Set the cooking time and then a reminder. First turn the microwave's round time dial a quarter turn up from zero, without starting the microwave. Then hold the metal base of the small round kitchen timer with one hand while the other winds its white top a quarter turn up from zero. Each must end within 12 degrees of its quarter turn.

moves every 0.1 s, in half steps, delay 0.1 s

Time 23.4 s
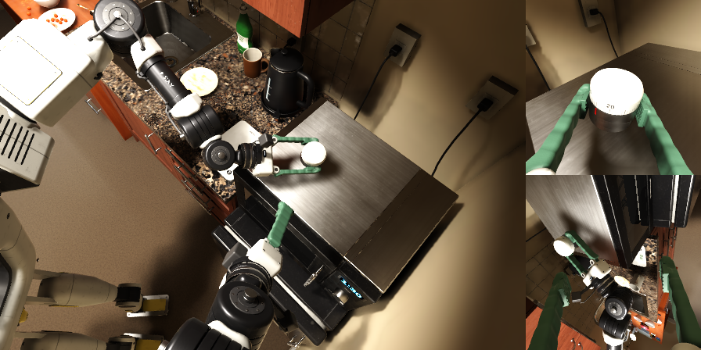C563 R501650296513574566435557450124e450615190 L539676358596524515508529405059e422618405

L556502571475474497500e518510485
L553506571475472494500e526510475
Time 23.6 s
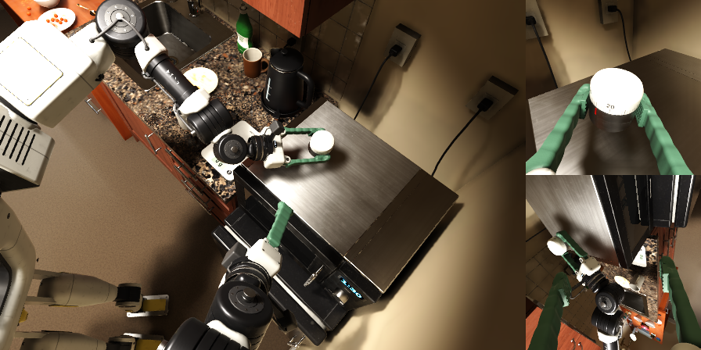C563 R501650296513574566435557450124e450616189 L545676366594525521517520403059e424619404

L550512568477474494500
L546518561483480494500
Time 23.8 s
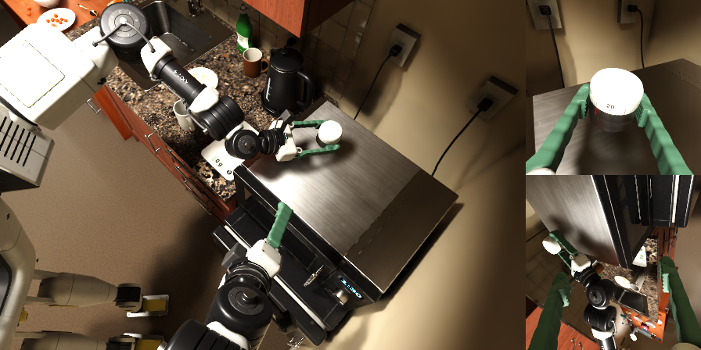C563 R501650296514573566435557450124e450615189 L551677374592526529527510404059e426620401

L539528551489486497500
L522532528494492497500
